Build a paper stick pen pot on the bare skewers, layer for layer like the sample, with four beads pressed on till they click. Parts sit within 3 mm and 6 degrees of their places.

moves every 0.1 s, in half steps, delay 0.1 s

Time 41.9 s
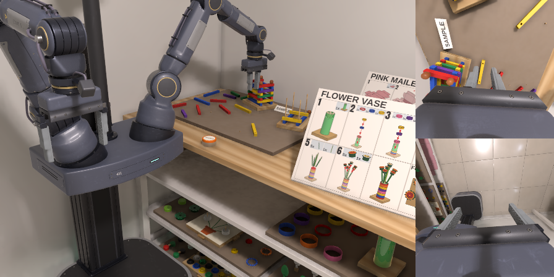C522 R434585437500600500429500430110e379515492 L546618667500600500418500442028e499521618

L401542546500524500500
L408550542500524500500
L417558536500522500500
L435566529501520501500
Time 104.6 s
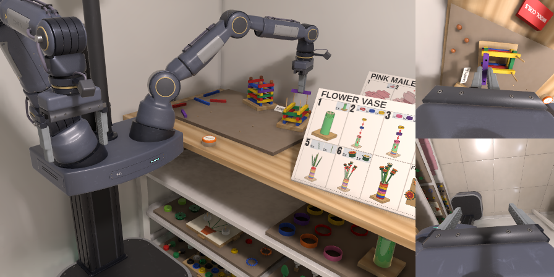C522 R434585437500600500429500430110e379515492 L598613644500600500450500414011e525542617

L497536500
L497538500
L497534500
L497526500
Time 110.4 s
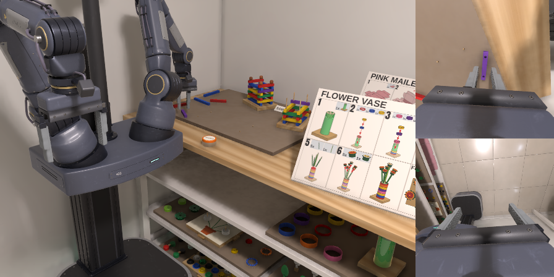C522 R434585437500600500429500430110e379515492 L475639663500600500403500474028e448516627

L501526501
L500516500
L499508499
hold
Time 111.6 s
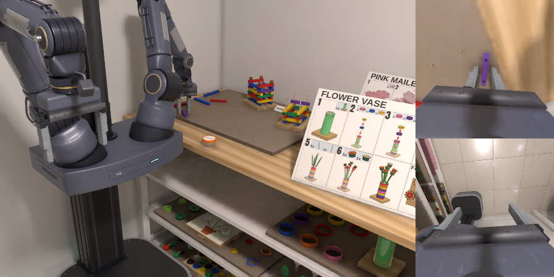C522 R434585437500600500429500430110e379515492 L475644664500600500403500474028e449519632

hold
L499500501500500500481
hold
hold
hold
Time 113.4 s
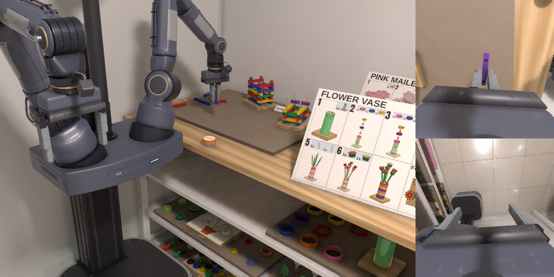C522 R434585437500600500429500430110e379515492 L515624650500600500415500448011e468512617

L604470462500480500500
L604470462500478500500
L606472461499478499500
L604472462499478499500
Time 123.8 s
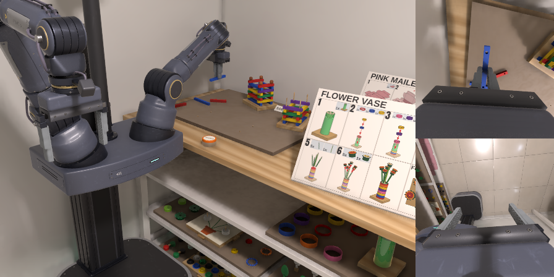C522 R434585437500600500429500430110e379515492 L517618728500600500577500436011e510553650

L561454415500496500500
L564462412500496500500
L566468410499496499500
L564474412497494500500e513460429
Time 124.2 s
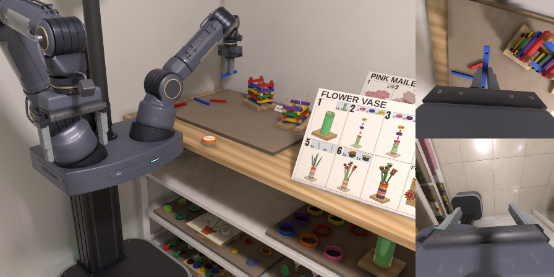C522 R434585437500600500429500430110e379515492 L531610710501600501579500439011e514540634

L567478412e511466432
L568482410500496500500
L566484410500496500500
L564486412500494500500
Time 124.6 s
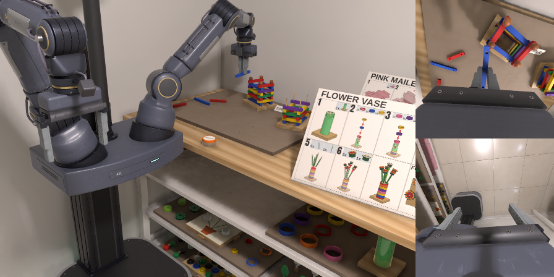C522 R434585437500600500429500430110e379515492 L543606694500600500581500441011e516535623

L568490407
L566494410500496500500
L567496412499494499500
L567498409497494500500e511498457
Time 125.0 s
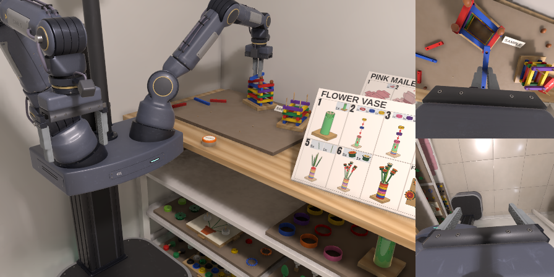C522 R434585437500600500429500430110e379515492 L560605672501600501583500445011e515529610

L566502410499496501500
L567504409500496500500
L567506412500496500500
L568510410499496499500
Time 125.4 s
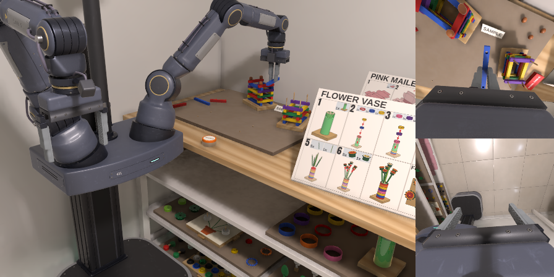C522 R434585437500600500429500430110e379515492 L574606654500600500585500448011e518530602

L564516415499496499500
L553522429499496499500
L535520450500496500500
L514510477
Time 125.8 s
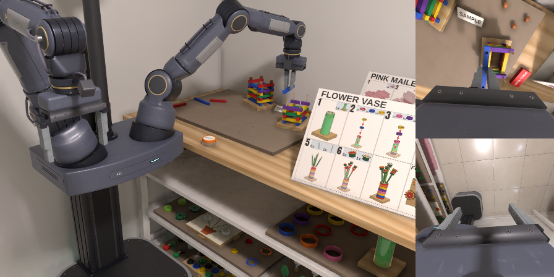C522 R434585437500600500429500430110e379515492 L585609639500600500586500450011e521533597

hold
hold
hold
hold
hold
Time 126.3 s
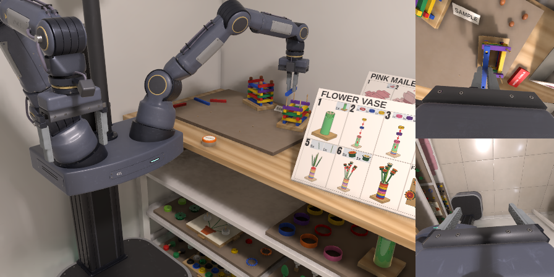C522 R434585437500600500429500430110e379515492 L586610638500600500587500450011e522534595

L497498503
hold
hold
L497500500
hold
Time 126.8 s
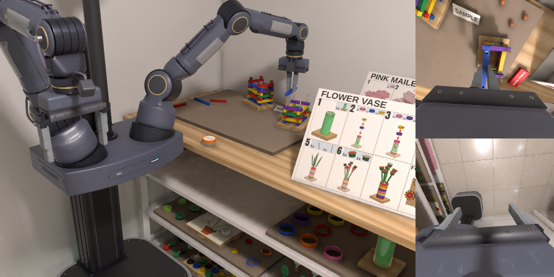C522 R434585437500600500429500430110e379515492 L586610638500600500587500450011e523534596

hold
L497500500
L499504501
L499512501
L499518501
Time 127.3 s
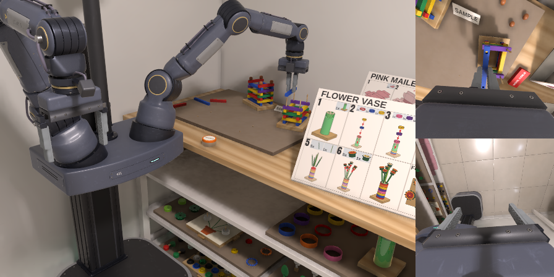C522 R434585437500600500429500430110e379515492 L586611638500600500587500450011e523534595

L497522500
L497526500
L497528500e510512493
L499528501e510512493
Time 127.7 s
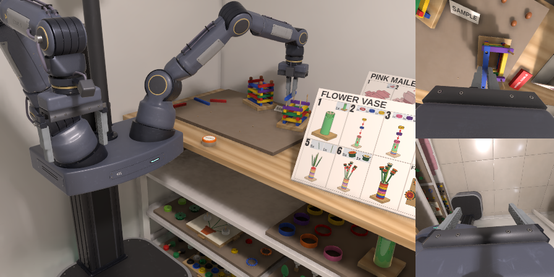C522 R434585437500600500429500430110e379515492 L586616638500600500587500450011e524535595

L497522500e507508496
L499514501e504504499
L497506500500502500500e501502499
Le501502499
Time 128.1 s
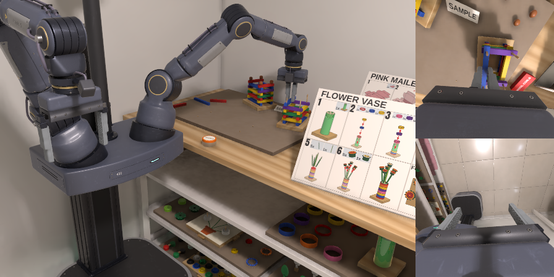C522 R434585437500600500429500430110e379515492 L586621638500600500587500450011e526537595

hold
hold
L499498501499500499517
hold
hold
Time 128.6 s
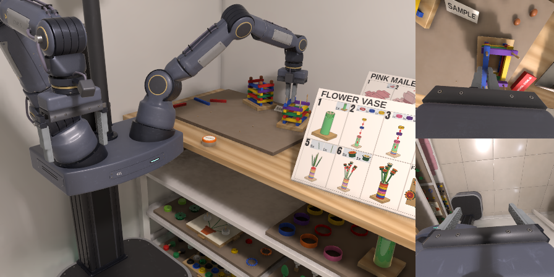C522 R434585437500600500429500430110e379515492 L586621638500600500586500450011e526537595

hold
hold
L497498500
L497492500
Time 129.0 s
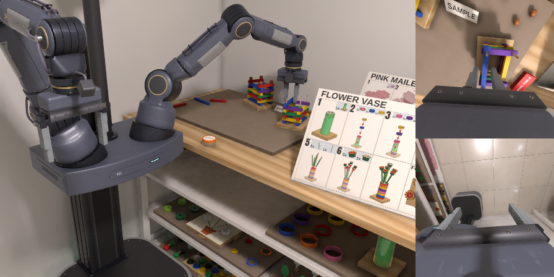C522 R434585437500600500429500430110e379515492 L586621638500600500586499450028e526537595

L497466500500498500500
L492440506500496500500
L465442524500486500500
L437460547500476500500
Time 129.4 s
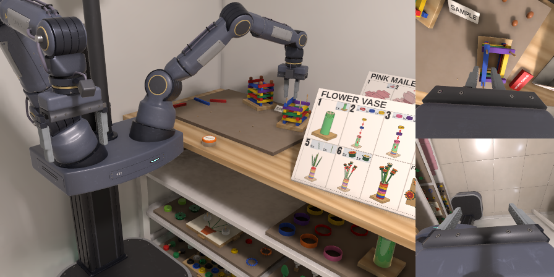C522 R434585437500600500429500430110e379515492 L585613639500600500587500452028e522533596

L419482560500470500500
L413496566500470500500
L413508566500470500500e473480516
L413514566500470500500
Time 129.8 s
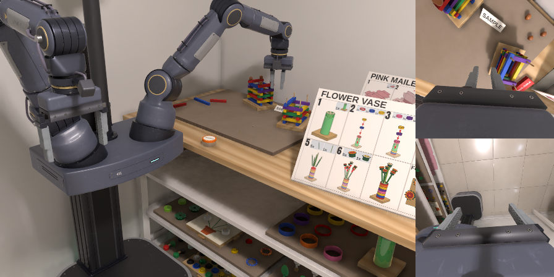C522 R434585437500600500429500430110e379515492 L569611651501600500596499471028e515527600

L413516566500468500500
L413516566500468500500
L416518563501470501500
L413522563501470501500
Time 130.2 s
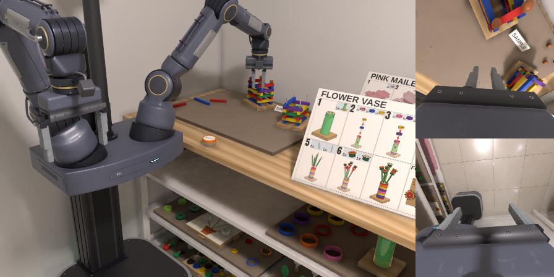C522 R434585437500600500429500430110e379515492 L551614665501600500600499493028e512525605

L416524563500470500500
L413524566500470500500
L414524564500470500500e516520532
L416526563500470500500
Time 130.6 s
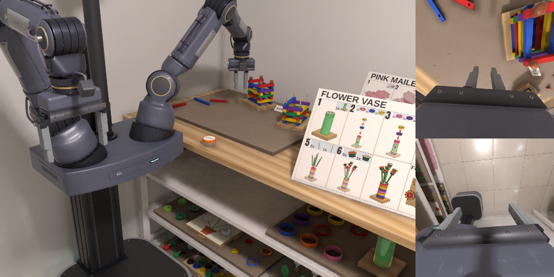C522 R434585437500600500429500430110e379515492 L535619677501600500599499512028e512527610

L417528562500470500500
L416528563500470500500
L417530562501470501500
L419532563501470501500
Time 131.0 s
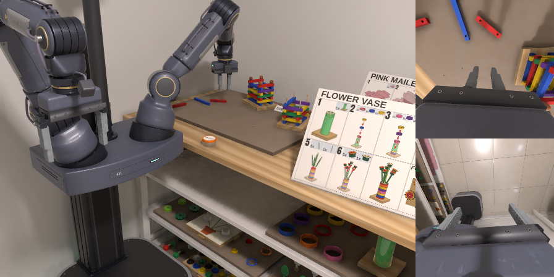C522 R434585437500600500429500430110e379515492 L518625690501600500594499534028e515533619

L420534562500470500500
L421536560501470499500
L431538550501474499500
L445538539500478500500
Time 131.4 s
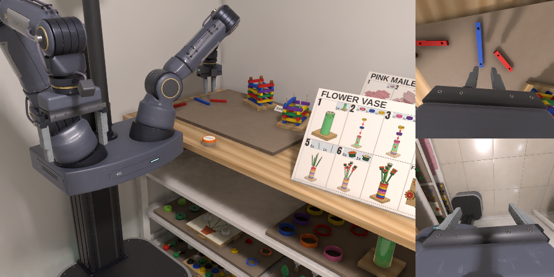C522 R434585437500600500429500430110e379515491 L502632703500600500584500554028e517542633

L469524523500486500500
L489508509
hold
L500498497
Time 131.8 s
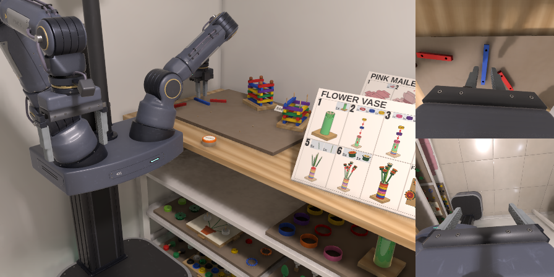C522 R434585437500600500429500430110e379515492 L494638708501600500578500563028e516548640

hold
hold
hold
L501498499
hold
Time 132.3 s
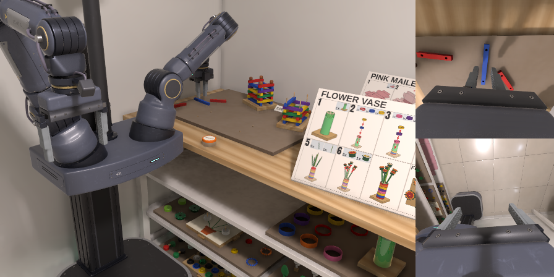C522 R434585437500600500429500430110e379515492 L494638708501600500578499563028e516547640

hold
hold
L497514500e509514503
L497526500500500503500
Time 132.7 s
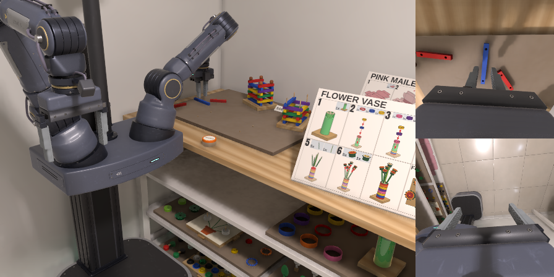C522 R434585437500600500429500430110e379515492 L495639708501600500578499563028e517548640

L499530499
L499522499
L497512500
hold
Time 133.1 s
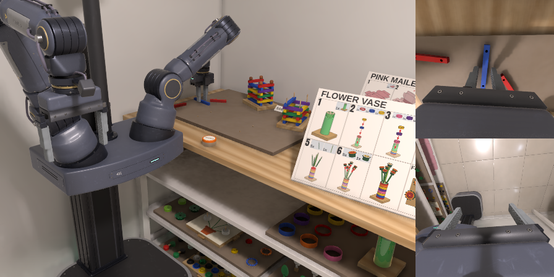C522 R434585437500600500429500430110e379515492 L495643708499600500578501562028e518551641

hold
hold
L499498499500500500481
hold
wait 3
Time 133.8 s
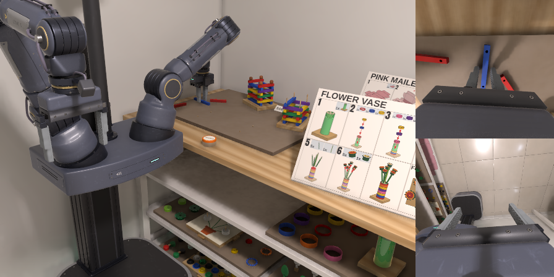C522 R434585437500600500429500430110e379515492 L495644708499600500578501562019e518551641

hold
L506484494500504497500
L517458486500508497500
L538442470500516497500
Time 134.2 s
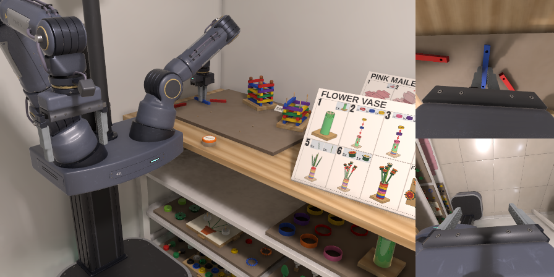C522 R434585437500600500429500430110e379515492 L496640707500600500580500560011e518548639

L563446453500524500500
L580452438500528500500
L586458436500528500500
L587460434500530500500
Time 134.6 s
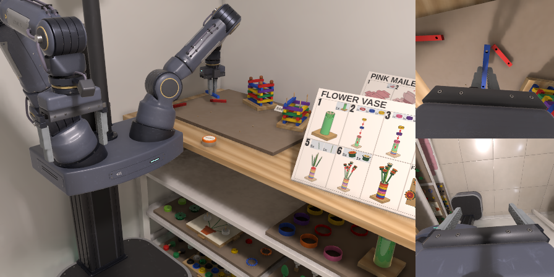C522 R434585437500600500429500430110e379515492 L509631697501600500588499547011e517540629

L587464434499530501500e495464436
L584468434499528501500e494472443
L588468433499530499500e490474448
L587468434499530499500
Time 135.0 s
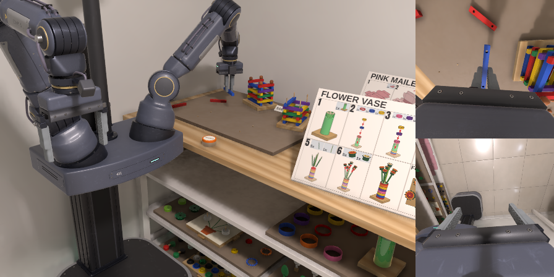C522 R434585437500600500429500430110e379515492 L530623681500600500597500524011e515530612

L587468434500528500500
L590468434500530500500
L588472433500530500500
L587474434499528499500
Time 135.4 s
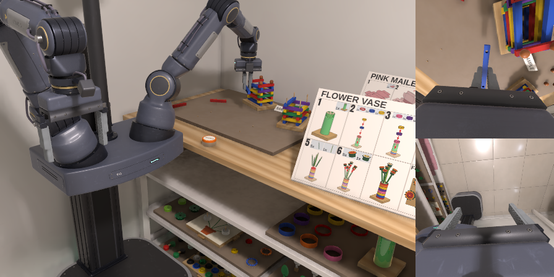C522 R434585437500600500429500430110e379515492 L549616667500600500600500503011e514527605

L588474433499528499500
L587474434500530500500
L590476431500530500500e525518471
L590478431500530500500
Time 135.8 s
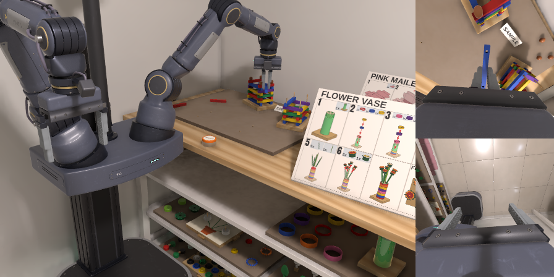C522 R434585437500600500429500430110e379515492 L566612655500600500599500484011e515528601

L588480433499530499500
L588482433499530499500
L591488433499530499500
L583498438500526500500
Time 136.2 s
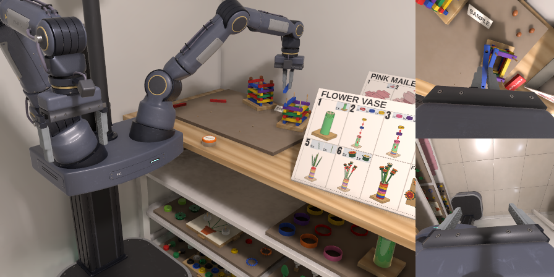C522 R434585437500600500429500430110e379515492 L587608639500600500592500461011e524535595

L570512446499524499500
L548516463499518499500
L521510484
hold
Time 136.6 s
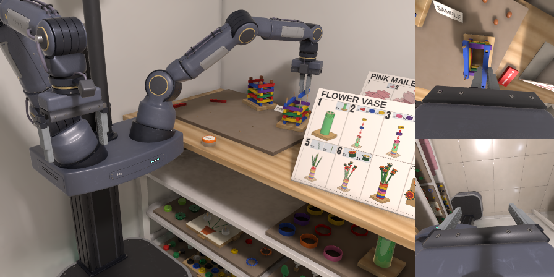C522 R434585437500600500429500430110e379515492 L598611631500600500586500450011e529542595

hold
hold
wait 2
L496496501
hold
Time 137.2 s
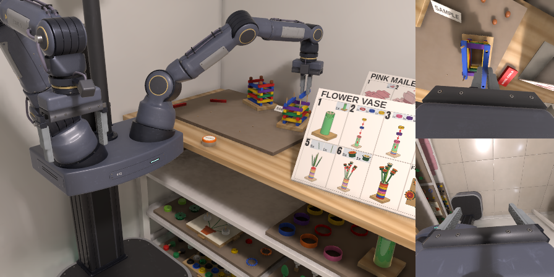C522 R434585437500600500429500430110e379515492 L598611631500600499587500450011e529542595

hold
hold
L497502500
L494504500501502501500
L494512500
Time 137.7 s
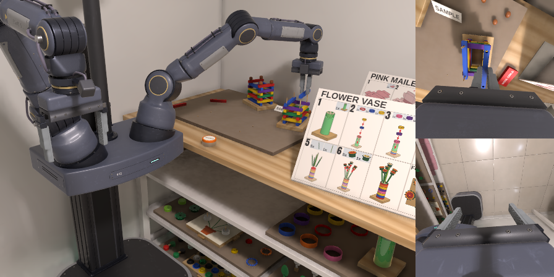C522 R434585437500600500429500430110e379515492 L598611631500600500586500450011e529542594

L497518500501500499500
L497524500
L497524500
L497528500
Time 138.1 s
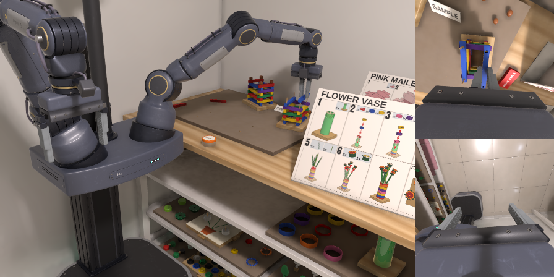C522 R434585437500600500429500430110e379515492 L598615631500600500586500450011e530542594

L499528501
L499522501e510512493
L497512500
L497506500
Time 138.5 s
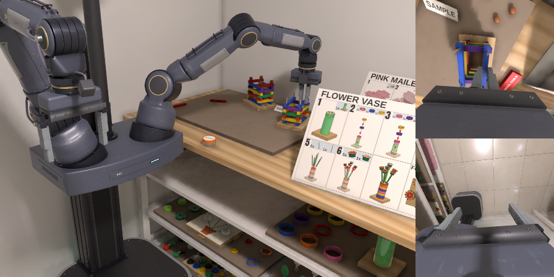C522 R434585437500600500429500430110e379515492 L598621631500600500586500450011e531545593

hold
hold
L497498500500500500517
hold
hold
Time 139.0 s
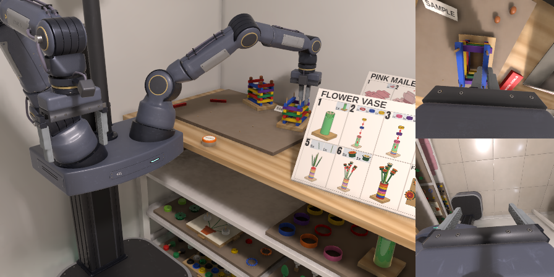C522 R434585437500600500429500430110e379515492 L598621631500600501586500450011e531545592

hold
hold
hold
L499482501
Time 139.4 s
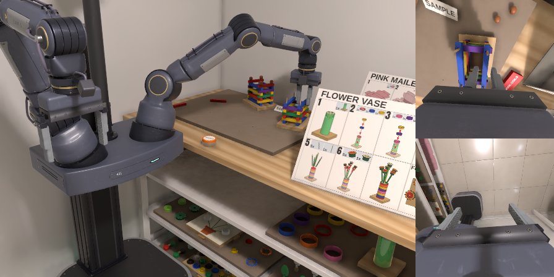C522 R434585437500600500429500430110e379515492 L598621631500600500586500450028e531545592

L497452500499502501500
L482438516499510501500
L452450543500520500500
L431470564500528500500
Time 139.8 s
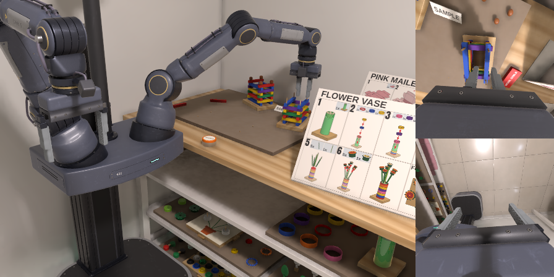C522 R434585437500600500429500430110e379515492 L594612635500600500583500444028e528540595

L421490571500530500500
L420504573500532500500
L420510576500532500500
L420514576500532500500e475480531
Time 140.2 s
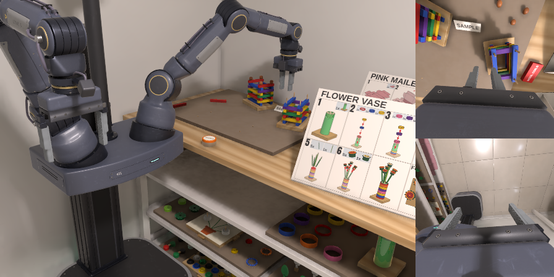C522 R434585437500600500429500430110e379515492 L580611648500600500570500428028e521533600

L422516574500532500500e479486530
L421518571501530501500
L421520571501530501500
L422522574500532500500
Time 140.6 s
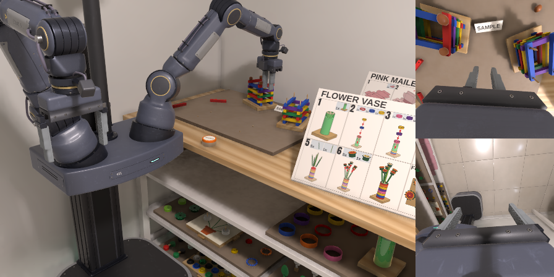C522 R434585437500600500429500430110e379515492 L564615663500600500552500415028e516529607

L422522574500532500500
L424524571500532500500
L421526571500532500500
L420526573500532500500
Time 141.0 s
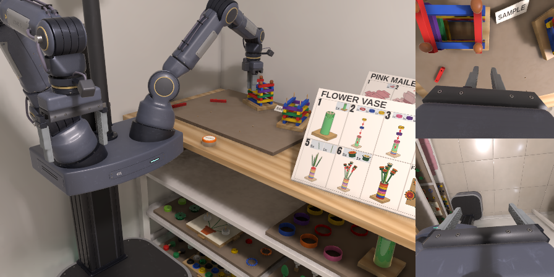C522 R434585437500600500429500430110e379515492 L546621680500600500528500404028e513530617

L421528571500532500500
L423530573501532499500
L426530570501532499500
L424532571501532501500
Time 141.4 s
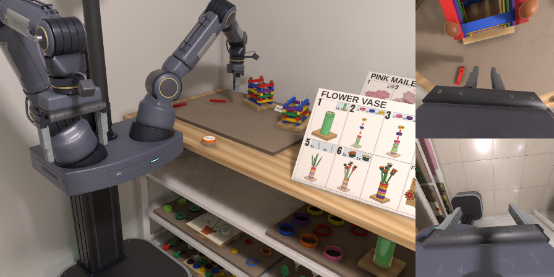C522 R434585437500600500429500430110e379515492 L530627695500600500506500400028e512534627

L426536570501532501500e502538555
L430538566500530500500
L443538553500526500500
L459532536501520499500
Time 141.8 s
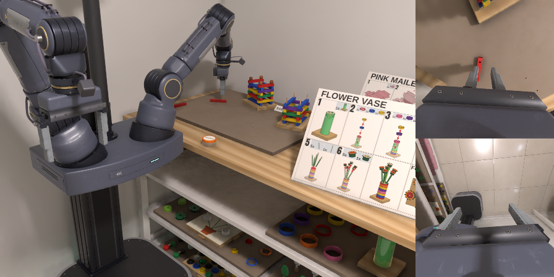C522 R434585437500600500429500430110e379515492 L516635708499600499485499401028e512542639

L482516516
L494502503
hold
hold
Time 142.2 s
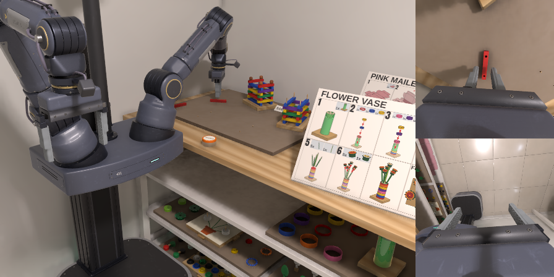C522 R434585437500600500429500430110e379515492 L514638710500600500480500402028e511543641

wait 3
L501500499
hold
L499498499
hold
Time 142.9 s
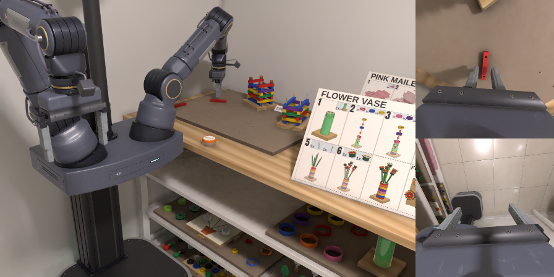C522 R434585437500600500429500430110e379515492 L515638710500600500481500402028e511543641

L497500500
L497514500
L499526499
L499528499
